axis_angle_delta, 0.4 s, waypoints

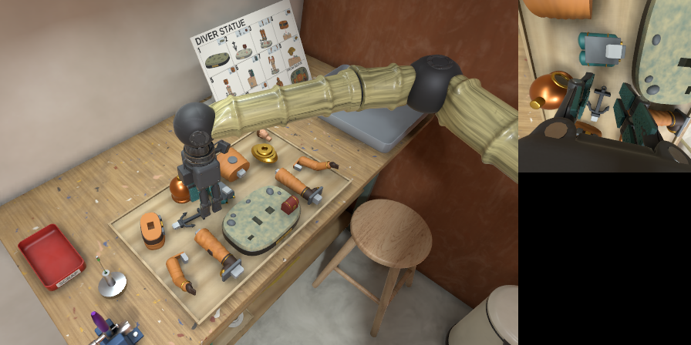R 831 6 55, 0 0 -100, -98 19 0, 46. Base. Camera 373 309 725, 47 -50 -73, -71 -71 3

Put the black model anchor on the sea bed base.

position: -0.1 -0.2 -2.9; rotation: -0.05 0.97 0.22 0.5
